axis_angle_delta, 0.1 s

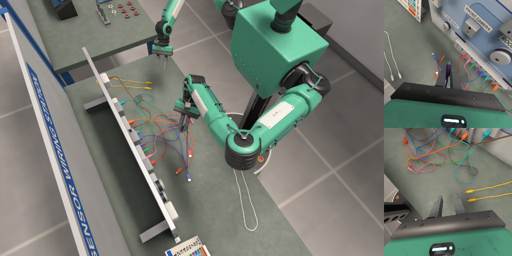R 401 -411 178, 35 45 -82, 79 -62 0, 27. L 514 53 292, 46 35 -82, 60 -80 0, 11. Base. Camera 754 497 1216, -26 -40 -88, -87 49 3

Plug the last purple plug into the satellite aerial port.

right position: 0.0 0.0 0.0
left position: 0.9 -5.8 0.9; rotation: -0.03 -0.02 -1.00 10.2; gripper: 0.0
base: 0.0 0.0 0.0
